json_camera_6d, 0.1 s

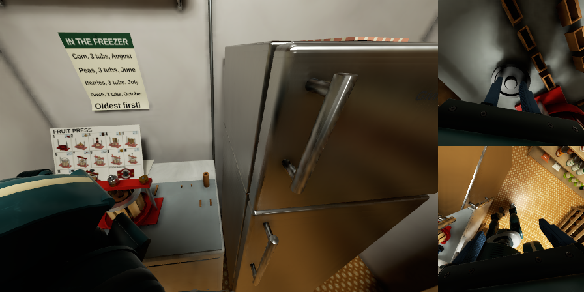R 288 49 58, -1 83 55, 77 36 -53, 110. L -554 278 558, 0 83 55, 63 -43 65, 35. Base. Head 34 34. Camera 589, 0 -83 -55
{"right": {"position": [0.288, 0.049, 0.058], "rotation": [0.635, -0.425, 0.645, 0.772, 0.356, -0.526], "gripper": 0.110}, "left": {"position": [-0.554, 0.278, 0.558], "rotation": [-0.773, -0.349, 0.529, 0.634, -0.427, 0.645], "gripper": 0.035}, "base": [0.000, 0.000, 0.000], "head": [0.595, 0.586]}

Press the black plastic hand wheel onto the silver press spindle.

{"right": {"position": [0.288, 0.049, 0.058], "rotation": [0.635, -0.425, 0.645, 0.772, 0.356, -0.526], "gripper": 0.110}, "left": {"position": [-0.554, 0.283, 0.561], "rotation": [-0.774, -0.349, 0.529, 0.634, -0.427, 0.645], "gripper": 0.035}, "base": [0.000, 0.000, 0.000], "head": [0.593, 0.586]}
